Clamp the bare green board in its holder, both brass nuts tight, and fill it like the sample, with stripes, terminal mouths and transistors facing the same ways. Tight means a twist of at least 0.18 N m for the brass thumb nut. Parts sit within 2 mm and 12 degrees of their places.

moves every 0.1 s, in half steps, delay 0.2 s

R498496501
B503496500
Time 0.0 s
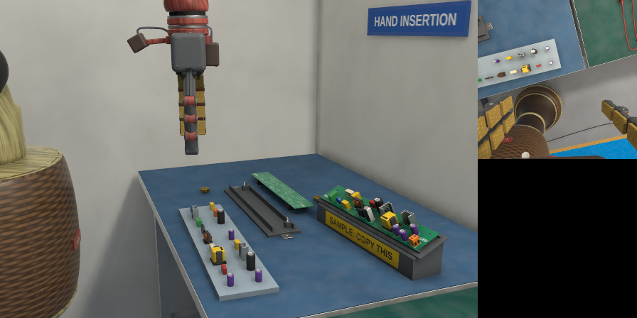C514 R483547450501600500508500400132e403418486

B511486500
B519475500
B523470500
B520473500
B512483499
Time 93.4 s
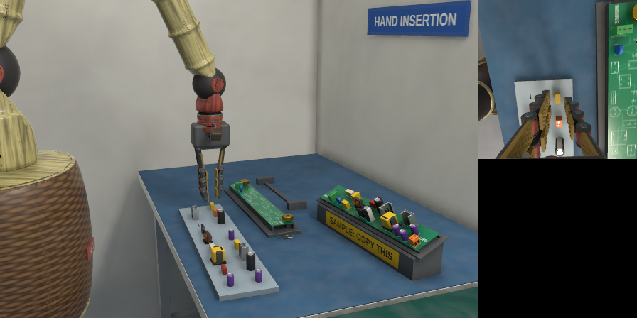C514 R483603557500600499596500527022e437445527

R497514497
hold
hold
hold
R499496498500500500478
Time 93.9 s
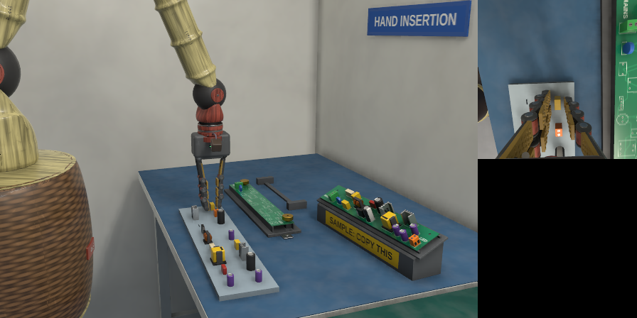C514 R483609557500600500596500527022e439449529

hold
hold
hold
hold
hold
hold
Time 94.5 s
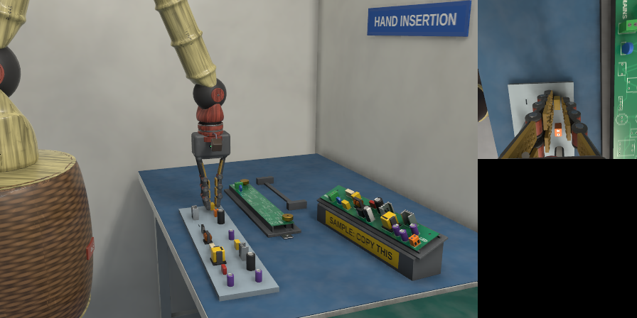C514 R483609557500600500596500527010e439449529

hold
R497492499
R497480499
R508472507
R527470525
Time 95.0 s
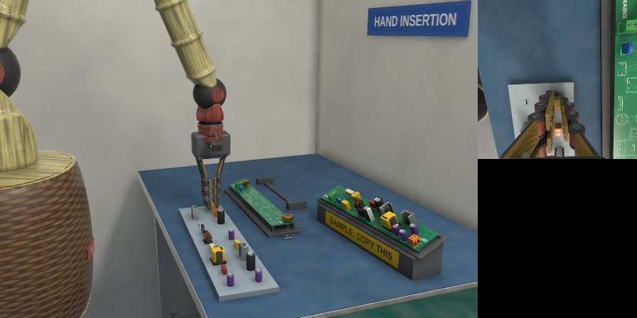C514 R483608557500600500596500527009e439448529

R548476544500498500500
R566484560500496500500
R567490562500494500500
R560490554
R542494540
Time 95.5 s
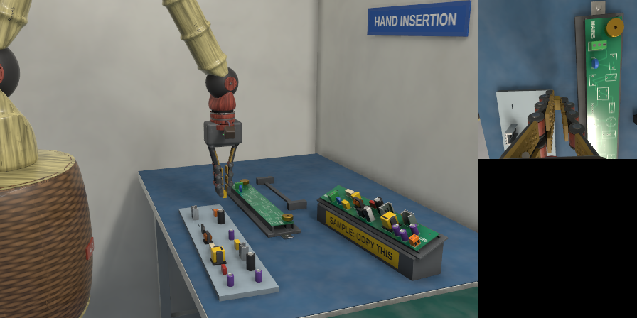C514 R493603567500600500596500528009e441449532

R524502524
R512506512502498499500
hold
hold
hold
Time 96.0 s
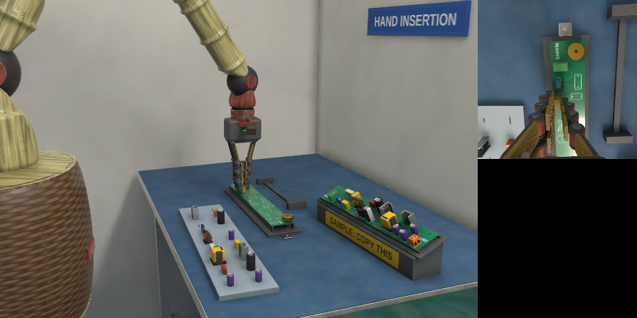C514 R504603577499600500595501531009e446455537

R498500496
R498504496499502498500
R497506497
R495502498
R497496499
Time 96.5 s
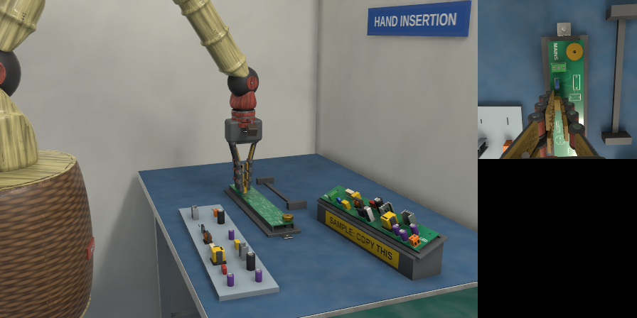C514 R504604577500600500595500530009e446456537

R501496497
R501500497
R497504497
hold
hold
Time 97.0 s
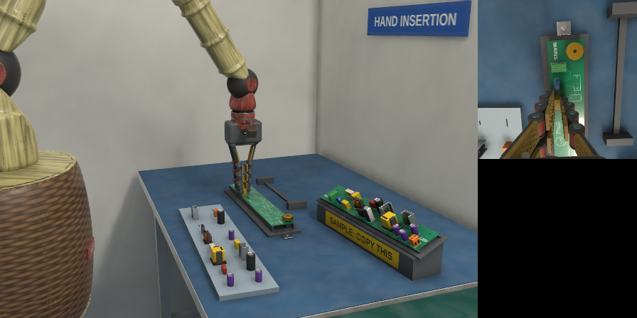C514 R504605577500600500595500530009e447457537

R497500499500500500510
R497500499500500500505
hold
hold
hold
hold
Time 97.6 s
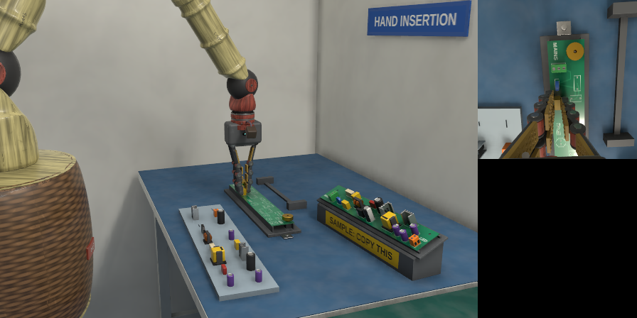C514 R504606577500600500595500530013e447457537

R498486496
R498470496
R498460486500500500508
R496460467
R495470436
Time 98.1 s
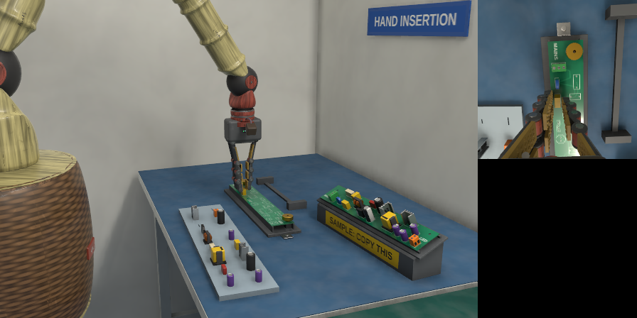C514 R504602577501600500595500530014e446455537

R494486404
R492494381501502502500
R491496373
R491496373500502500500
R491496373
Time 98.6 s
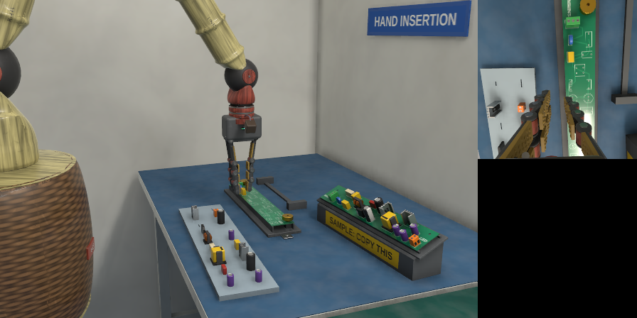C514 R503598553500600500596500529022e444447525

R493496372497502499500
R493496372
R491498377498502501500
R493498387
R496498403498502501500
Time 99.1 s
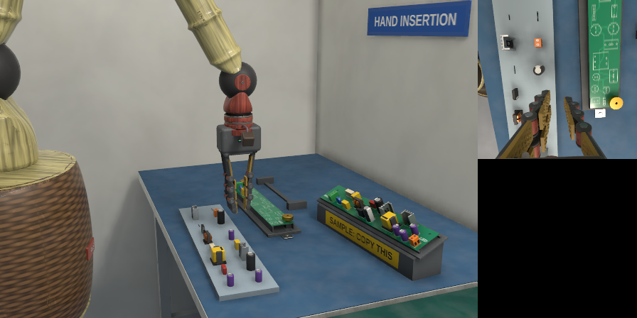C514 R501597519500600501596499528022e443442506

R495502421
R495508445
R497514469
R498514486
R499508494
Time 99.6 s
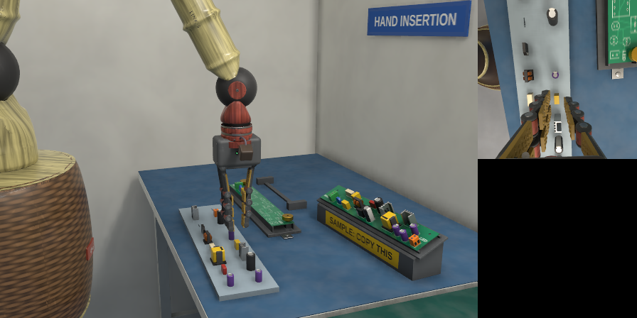C514 R500599498500600501596500527022e444441494

Re521494504
Re520492504
hold
hold
hold
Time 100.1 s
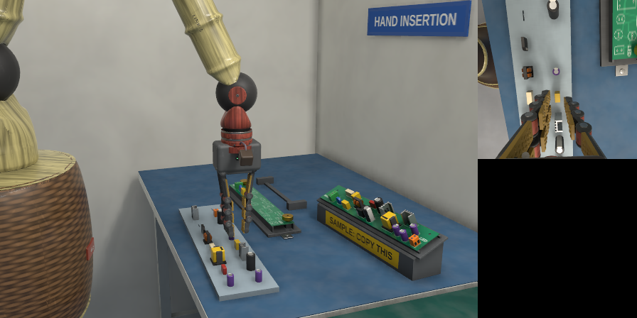C514 R500601497500600500596500527022e446442493

R497508499
R497520497
R497526497
R499524498
R499520498499500498500
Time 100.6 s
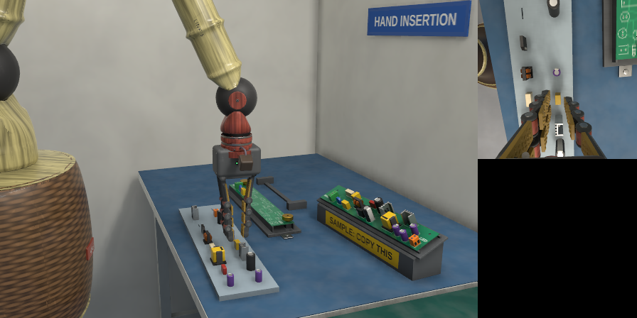C514 R500604497499600500596501527022e448443493

R497514499499500498478
R497504499
hold
hold
R499498498
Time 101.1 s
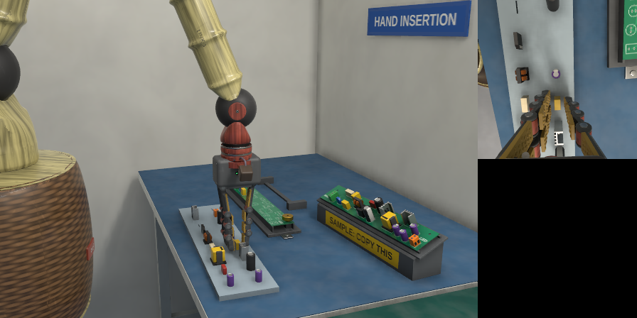C514 R500609497500600499596500527022e451447494

hold
hold
hold
R497496499
R497488499
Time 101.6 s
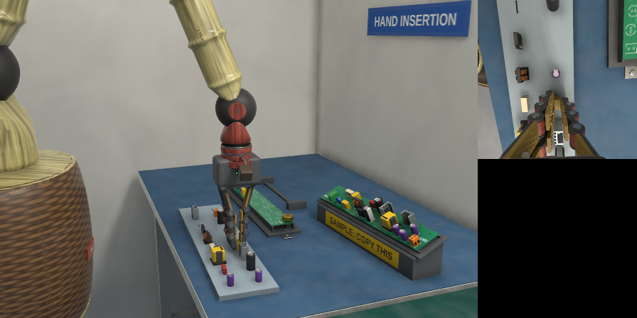C514 R500609497500600499596500527009e451447494

R498476501
R501462513500504500500
R504456533500510500500
R508466567500526500500
R512480595500546500500
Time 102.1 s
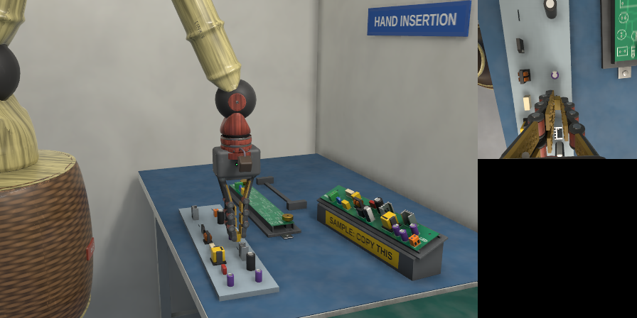C514 R500603499501600499597500524009e448444494

R515490612501560502500
R516490618502568499500
R514490619502572499500
R513490617502574499500
R516490618502576499500
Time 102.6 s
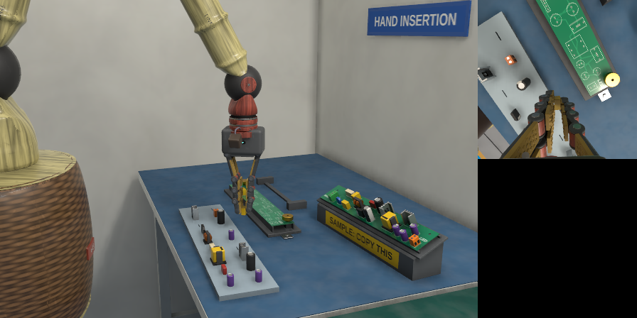C514 R504599527500600498597499475009e447443508

R516490618502576499500
R514490619504572498500
R515490616504568498500
R514492604502558499500
R512498591502546499500
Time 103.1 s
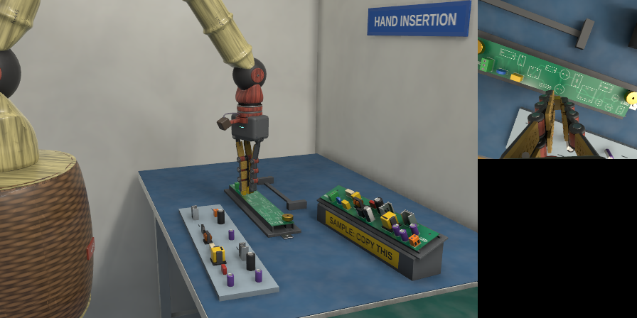C514 R508597559500600499559499419009e447448525

R510512570502530499500
R506522548502516499500
R502526523
R499522507504502498500
R497512497
